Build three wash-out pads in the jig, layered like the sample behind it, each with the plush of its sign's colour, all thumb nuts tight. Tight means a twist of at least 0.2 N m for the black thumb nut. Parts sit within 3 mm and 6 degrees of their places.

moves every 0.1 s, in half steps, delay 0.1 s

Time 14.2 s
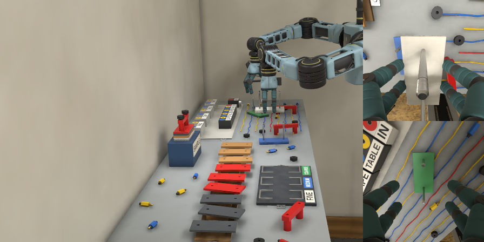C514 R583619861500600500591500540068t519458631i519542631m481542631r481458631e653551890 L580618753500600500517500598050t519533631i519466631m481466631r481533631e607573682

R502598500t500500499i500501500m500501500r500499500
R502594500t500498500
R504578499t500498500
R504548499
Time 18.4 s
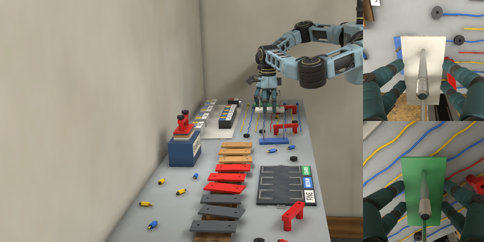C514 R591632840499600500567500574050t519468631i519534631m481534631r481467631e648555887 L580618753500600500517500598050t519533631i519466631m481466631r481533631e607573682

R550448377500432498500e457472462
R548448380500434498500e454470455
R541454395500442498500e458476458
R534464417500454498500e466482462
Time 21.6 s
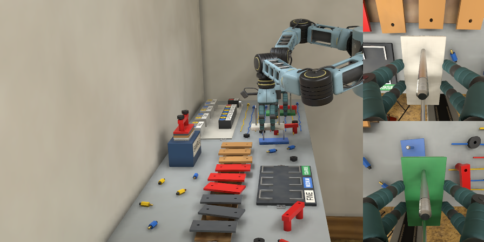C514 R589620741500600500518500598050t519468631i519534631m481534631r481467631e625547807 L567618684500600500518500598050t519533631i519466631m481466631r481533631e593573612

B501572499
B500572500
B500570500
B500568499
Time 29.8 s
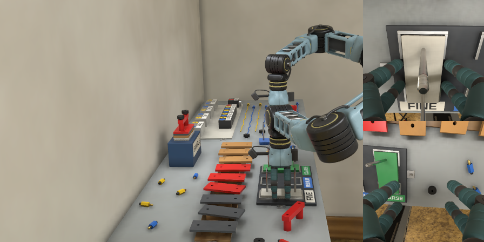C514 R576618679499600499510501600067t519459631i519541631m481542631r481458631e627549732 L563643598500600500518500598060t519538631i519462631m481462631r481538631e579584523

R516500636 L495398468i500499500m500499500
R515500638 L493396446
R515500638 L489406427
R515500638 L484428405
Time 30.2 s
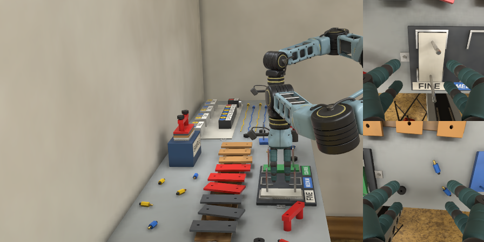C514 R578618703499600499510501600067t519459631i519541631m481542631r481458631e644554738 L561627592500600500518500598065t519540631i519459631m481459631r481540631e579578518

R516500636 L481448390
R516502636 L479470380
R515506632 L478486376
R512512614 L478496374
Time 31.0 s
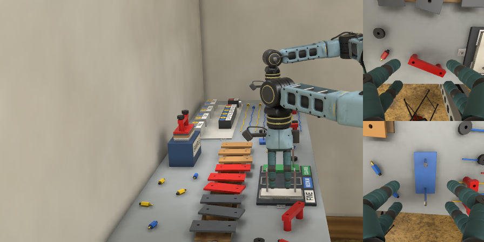C514 R582621740500600499510501600067t519459631i519541631m481542631r481458631e659559739 L554618552500600501518499598065t519540631i519459631m481459631r481540631e602565494

L487500419
L494498452
hold
L501498494
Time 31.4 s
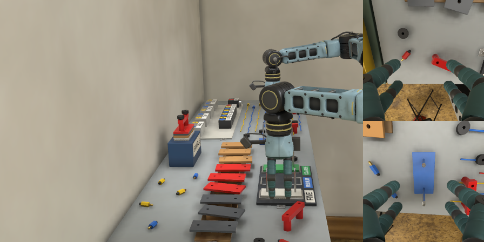C514 R582621741500600500510500600067t519459631i519541631m481542631r481458631e659559739 L551618539500600501518499598065t519540631i519459631m481459631r481540631e611562490

hold
hold
R502522498t500502500i500498500m500499500r500502500 L502500500
R502550498i500499500m500498500
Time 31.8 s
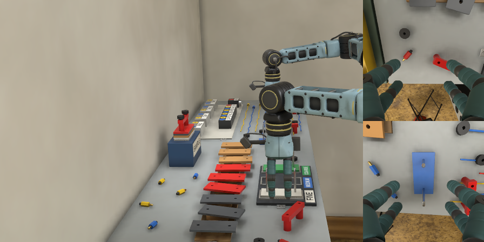C514 R582621741500600500510500600067t519459631i519541631m481542631r481458631e658559739 L551618539500600500518500598065t519540631i519459631m481459631r481540631e611561490

R502578500
R502590500
R502586500500500500500e478502501
R502572500e478502501
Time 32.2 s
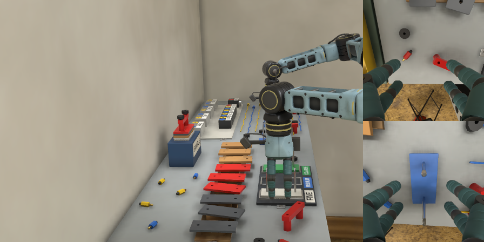C514 R582634741500600500510500600064t519460631i519541631m481541631r481460631e656560739 L551618539500600500518500598065t519540631i519459631m481459631r481540631e611562490

R504544499e486500501
Re494502501
hold
hold
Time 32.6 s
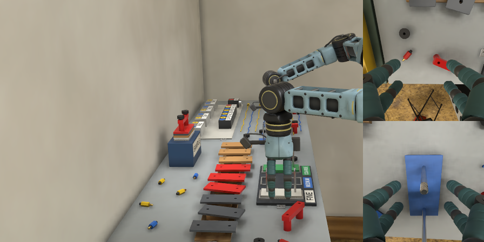C514 R582642741500600500510500600064t519460631i519541631m481540631r481460631e654560739 L551618539500600500518500598065t519540631i519459631m481459631r481540631e611561490

hold
R500514500
R500526500
R500534500
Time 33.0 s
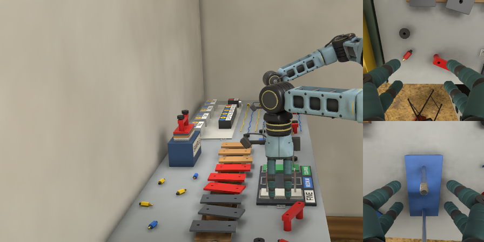C514 R582643741500600500510500600064t519460631i519541631m481540631r481460631e654560739 L551618539500600500518500598065t519540631i519459631m481459631r481540631e611561490

R502528500
R502518500
hold
hold
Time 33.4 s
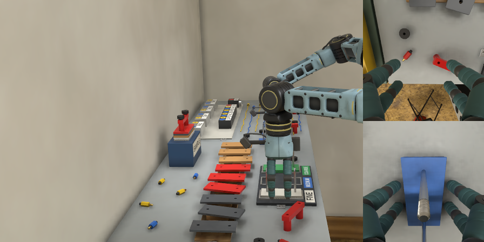C514 R582648741500600500510500599064t519460631i519541631m481540631r481460631e652561739 L551618539500600500518500598065t519540631i519459631m481459631r481540631e611561490

hold
hold
Rt500506500i500494500m500495500r500505500
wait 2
Rt500505500i500495500m500495500r500505500
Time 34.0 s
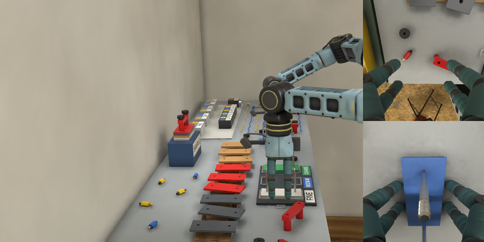C514 R582648741500600500510500600058t519464631i519538631m481539631r481462631e651561739 L551618539500600500518500598065t519540631i519459631m481459631r481540631e611561490

Rt500505500i500495500m500495500r500505500
Rt500500501i500495500m500495500r500505500
Ri500500501m500499500r500505500
Rt500502500i500497500m500497500r500503500
Rt500508499i500489499m500489499r500510499
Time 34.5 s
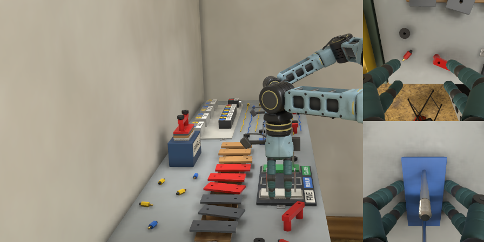C514 R582647741500600500510500600054t519466631i519536631m481536631r481466631e652561739 L551618539500600500518500598065t519540631i519459631m481459631r481540631e611561490

Rt500513498i500481497m500481497r500518497
Rt500514497i500478496m500478496r500520496
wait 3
R502488500
R502462498
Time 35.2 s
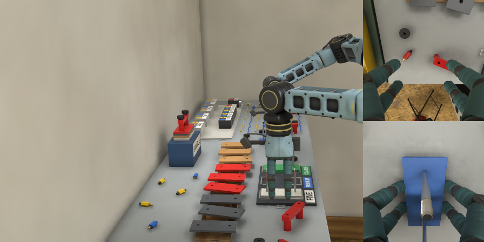C514 R582647741500600500510500600050t519468631i519535631m481534631r481468631e652561739 L551618539500600500518500598065t519540631i519459631m481459631r481540631e611561490

R499428488
R498400472
R498392449
R495398426
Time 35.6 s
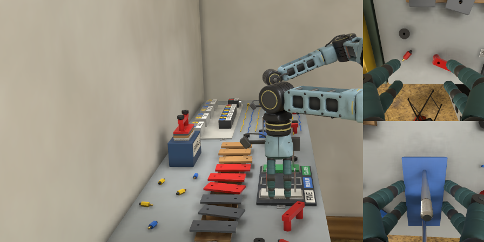C514 R581638739500600500510500599050t519468631i519535631m481534631r481468631e655560739 L551618539500600500518500598065t519540631i519459631m481459631r481540631e611561490

R490420404500502498500
R487444388
R486466376500504498500e454478495
R487482370e446476495
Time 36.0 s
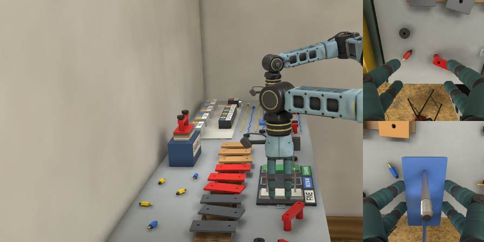C514 R580623725500600500511500599050t519468631i519535631m481534631r481468631e654558739 L551618539500600500518500598065t519540631i519459631m481459631r481540631e611561490

R487492368e435474491
R487496368498502500500e428478487
R487498368498502500500e416480479
R487498368498504500500e413478473
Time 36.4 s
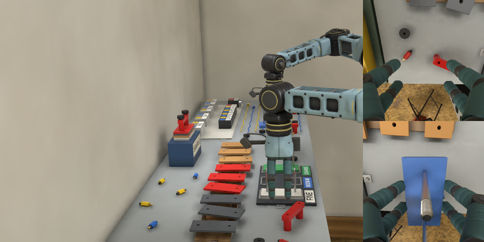C514 R577621703500600501512499599050t519468631i519535631m481534631r481468631e644554738 L551618539500600500518500598065t519540631i519459631m481459631r481540631e611561490

R487500368e404478463
R489500368e403480455
R489498368498502500500e401484445
R489498368498502500500e401484435
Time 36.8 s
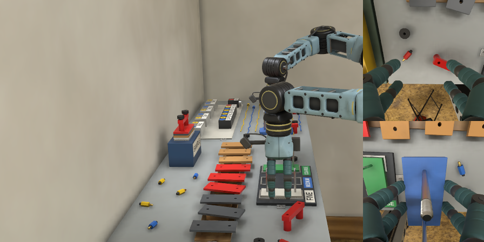C514 R574621680500600501514499599050t519468631i519535631m481534631r481468631e628550732 L551618539500600500518500598065t519540631i519459631m481459631r481540631e611561490

R487500368498504500500
R487500370
R487498368
R489498368498502500500
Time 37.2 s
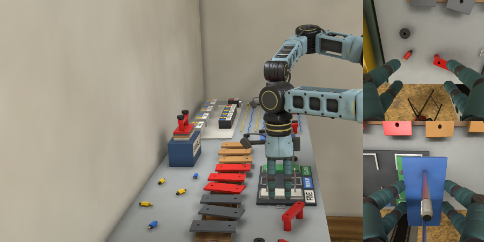C514 R572621658501600501516499599050t519468631i519535631m481534631r481468631e611548720 L551618539500600500518500598065t519540631i519459631m481459631r481540631e611561490

R489506369
R490522373498502502500
R490548392498502502500e447522405
R493580418
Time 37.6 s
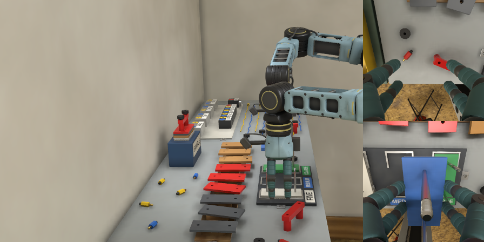C514 R569622635501600501517499599050t519468631i519535631m481534631r481468631e598549704 L551618538500600500518500598065t519540631i519459631m481459631r481540631e611561490

R496594452498502500500
R501590477
R503564493
R504536499
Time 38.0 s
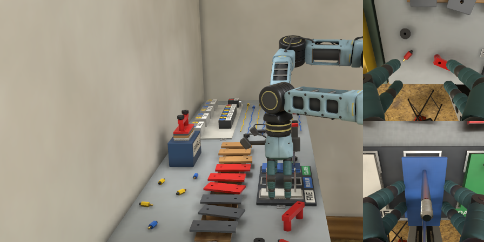C514 R568636624501600501518499598050t519468631i519535631m481534631r481468631e592556692 L551618538500600500518500598065t519540631i519459631m481459631r481540631e611562490

hold
hold
hold
hold
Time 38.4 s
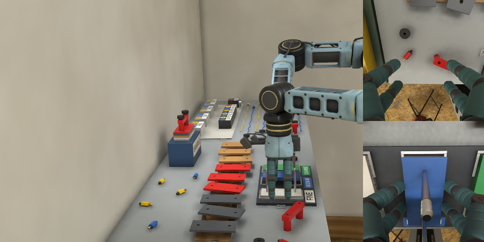C514 R568641624500600500518500598050t519468631i519535631m481534631r481468631e591558691 L551618538500600500518500598065t519540631i519459631m481459631r481540631e611562490

hold
hold
R503498504
hold
R501498504
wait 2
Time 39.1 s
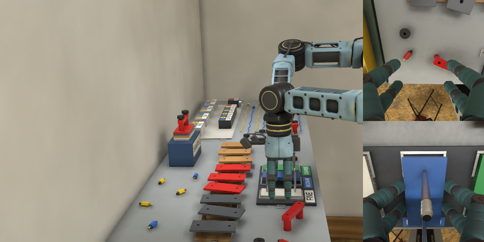C514 R568641624500600500518500598050t519468631i519535631m481534631r481468631e592558691 L551618538500600500518500598065t519540631i519459631m481459631r481540631e611562490

hold
R504508499
R504518499498498502500
R504522499
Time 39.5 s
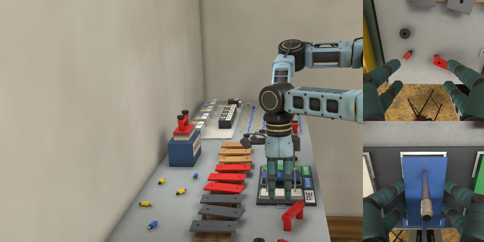C514 R568642624500600500518500598050t519468631i519535631m481534631r481468631e592558691 L551618538500600500518500598065t519540631i519459631m481459631r481540631e611562490

R502518502
R502510502500500500500
hold
hold
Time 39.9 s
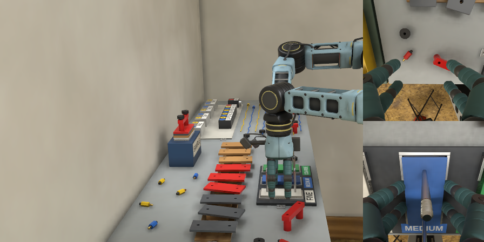C514 R568645624500600500517500599050t519468631i519535631m481534631r481468631e591560691 L551618538500600500518500598065t519540631i519459631m481459631r481540631e611562490

hold
R502504502t500506499i500489498m500489498r500510498
Rt500499500i500499500m500499500r500499500
Rt500498500i500502500m500502500r500498500
Rt500496500i500504500m500504500r500496500
Rt500493500i500507500m500507500r500494500
Rt500493500i500507500m500507500r500493500
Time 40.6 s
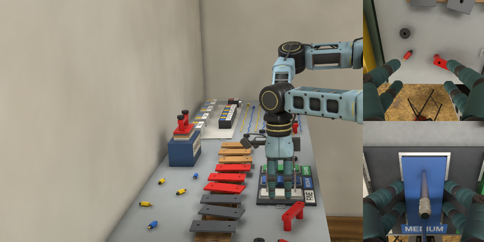C514 R568645624500600500517500598056t519465631i519537631m481537631r481465631e591560691 L551618538500600500518500598065t519540631i519459631m481459631r481540631e611562490

Rt500496500i500507500m500507500r500494500
Ri500502500r500494500
Ri500499500
Ri500497500
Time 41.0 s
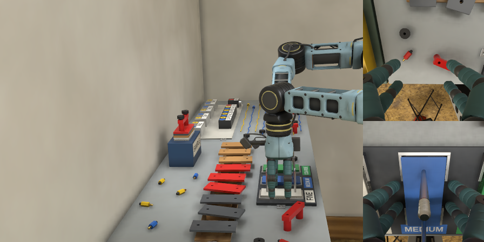C514 R568645624500600500517500599067t519459631i519543631m481543631r481459631e591560691 L551618538500600500518500598065t519540631i519459631m481459631r481540631e611562490

R504486501m500499500r500500501
R504458501t500505500i500493500m500493500r500508500
R503424504t500510499i500487499m500485499r500516499
R499394506t500500501i500499500m500498500r500502500
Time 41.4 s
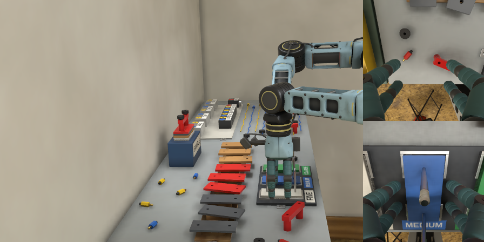C514 R568641624500600500517500599061t519462631i519539631m481541631r481460631e591559691 L551618538500600500518500598065t519540631i519459631m481459631r481540631e611562490

R494384522t500496500i500503500
R485388546
R473412575m500503500
R462446602
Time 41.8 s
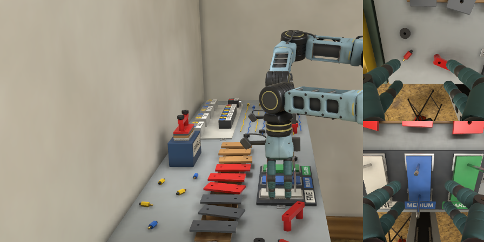C514 R566622628499600500517500599062t519460631i519539631m481539631r481461631e594550697 L551618538500600500518500598065t519540631i519459631m481459631r481540631e611562490

R455474618e539490568
R452492624e540498565
R452496624e539500557
R453500626
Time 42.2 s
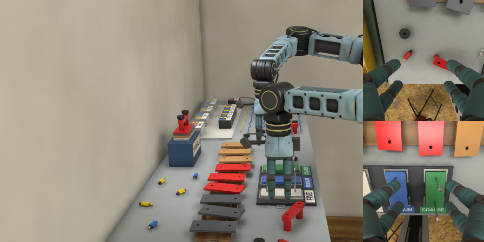C514 R558617648500600499517501599064t519460631i519540631m481540631r481461631e601548709 L551618539500600500518500598065t519540631i519459631m481459631r481540631e611561490

R453500626
R453500626
R453502626
R452508624502502500500
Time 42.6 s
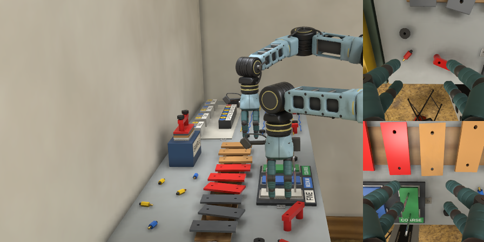C514 R549617670500600499517501599064t519460631i519540631m481540631r481461631e607549717 L551618538500600500518500598065t519540631i519459631m481459631r481540631e611561490

R456522622
R457538615
R465552595
R477562564
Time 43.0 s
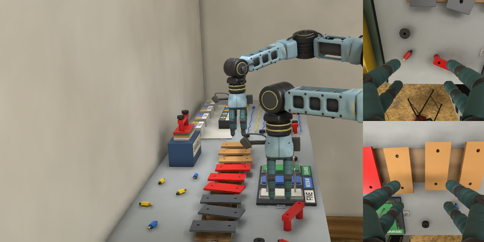C514 R541622690501600499518501598064t519460631i519540631m481540631r481461631e610552721 L551618539500600500518500598065t519540631i519459631m481459631r481540631e611561490

R489552533
R496532511
hold
hold
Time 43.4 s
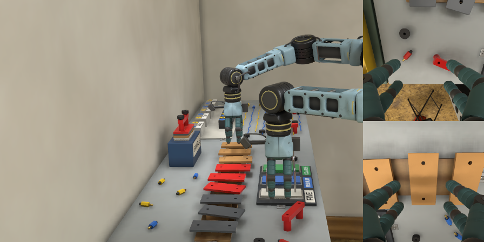C514 R539630697501600500518500598064t519460631i519540631m481540631r481461631e610557720 L551618539500600500518500598065t519540631i519459631m481459631r481540631e611561490

hold
hold
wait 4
R502518500t500501500i500499500m500499500r500501500
R502538500
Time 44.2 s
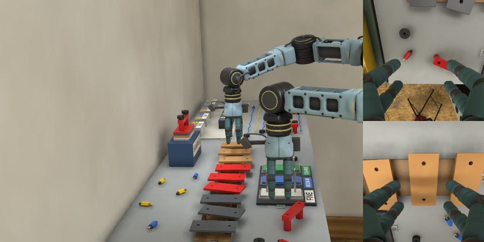C514 R539630696500600500518500598064t519460631i519540631m481540631r481461631e610557720 L551618539500600500518500598065t519540631i519459631m481459631r481540631e611561490

R502556500
R500560502
R502552502e487518488
R502538502
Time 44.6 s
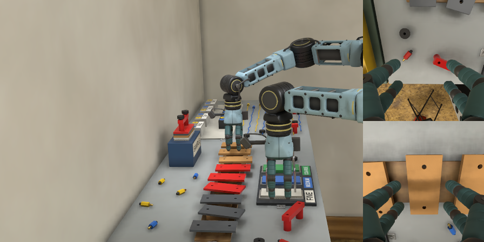C514 R539638696501600500518500598063t519460631i519539631m481539631r481461631e608561719 L551618539500600500518500598065t519540631i519459631m481459631r481540631e611561490

R502522500
R502508500
hold
hold
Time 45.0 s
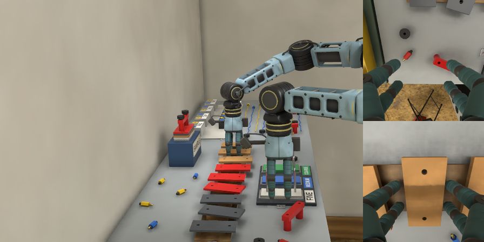C514 R538643696500600500518500598062t519460631i519539631m481539631r481461631e607562718 L551618539500600500518500598065t519540631i519459631m481459631r481540631e611562490

Rt500505500i500495500m500495500r500505500
hold
Rt500505500i500495500m500495500
Rt500505500i500495500m500495500r500505500
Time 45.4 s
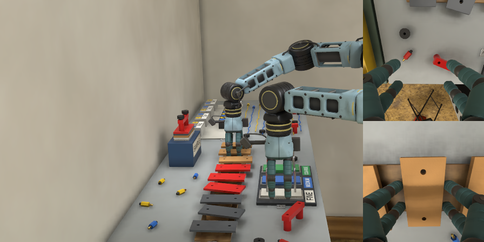C514 R538643696500600500518500598055t519464631i519536631m481536631r481464631e607562718 L551618539500600500518500598065t519540631i519459631m481459631r481540631e611562490

Rt500500501i500499500m500499500r500505500
Rt500504500i500493499m500493499r500507499
Rt500509498i500485497m500485497r500514497
Rt500514497i500478495m500478495r500521495
hold
Rm500479496
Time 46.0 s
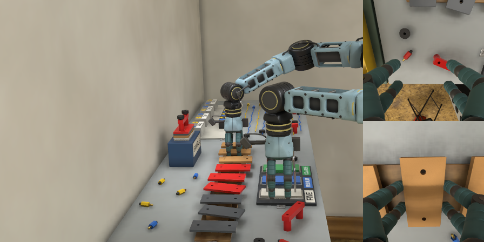C514 R538643696500600500518500598050t519467631i519534631m481534631r481467631e607562718 L551618539500600500518500598065t519540631i519459631m481459631r481540631e611562490

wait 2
R504496499
R511478494
R523456483
R544442464
R564438446
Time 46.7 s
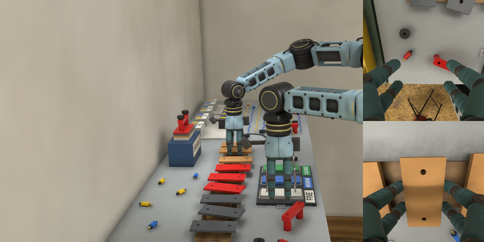C514 R540640695500600500518500598050t519467631i519534631m481534631r481467631e609560719 L551618539500600500518500598065t519540631i519459631m481459631r481540631e611562490

R582444432
R588448424
R592454422
R592454422
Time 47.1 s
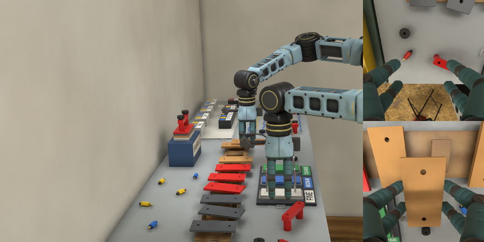C514 R552631685499600500518500598050t519467631i519534631m481534631r481467631e615555724 L551618539500600500518500598065t519540631i519459631m481459631r481540631e611562490

R590456422
R588456424e509474504
R576464435498498498500
R561472450
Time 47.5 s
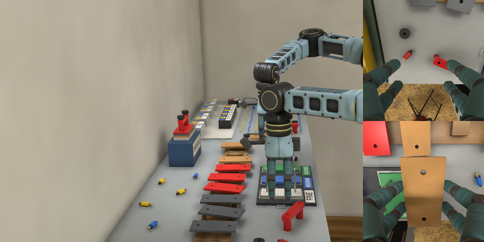C514 R567623671499600500518500598050t519467631i519534631m481534631r481467631e618551726 L551618539500600500518500598065t519540631i519459631m481459631r481540631e611562490

R537484470
R518492486500500498500
hold
hold
